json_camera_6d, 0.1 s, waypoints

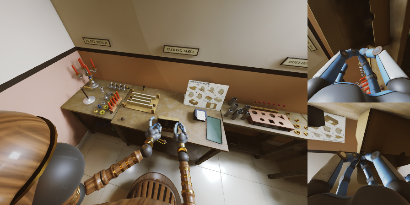R 232 207 961, 4 -75 66, -83 -40 -40, 1, tips 0 -10 176, 11 2 177, -1 11 177, -11 -2 178. L 27 201 929, 28 -43 86, 44 85 29, 70, tips 0 18 179, 10 0 179, 0 -72 179, -10 0 179. Base. Camera 1755, 0 -66 -75
{"right": {"position": [0.232, 0.207, 0.961], "rotation": [-0.561, 0.533, 0.634, -0.827, -0.396, -0.399], "gripper": 0.001, "thumb": [0.000, -0.010, 0.176], "index": [0.011, 0.002, 0.177], "middle": [-0.001, 0.011, 0.177], "ring": [-0.011, -0.002, 0.178]}, "left": {"position": [0.027, 0.201, 0.929], "rotation": [0.855, -0.297, -0.425, 0.439, 0.851, 0.287], "gripper": 0.070, "thumb": [0.000, 0.018, 0.179], "index": [0.010, 0.000, 0.179], "middle": [0.000, -0.072, 0.179], "ring": [-0.010, 0.000, 0.179]}, "base": [0.000, 0.000, 0.000]}

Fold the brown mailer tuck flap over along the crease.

{"right": {"position": [0.233, 0.208, 0.962], "rotation": [-0.560, 0.537, 0.632, -0.827, -0.403, -0.391], "gripper": 0.000, "thumb": [0.000, 0.015, 0.159], "index": [-0.026, -0.004, 0.146], "middle": [0.000, -0.026, 0.147], "ring": [0.027, 0.000, 0.146]}, "left": {"position": [0.036, 0.212, 0.898], "rotation": [0.957, -0.087, -0.276, 0.169, 0.942, 0.289], "gripper": 0.070, "thumb": [0.000, 0.017, 0.179], "index": [0.010, 0.000, 0.179], "middle": [0.000, -0.072, 0.178], "ring": [-0.010, 0.000, 0.179]}, "base": [0.000, 0.000, 0.000]}
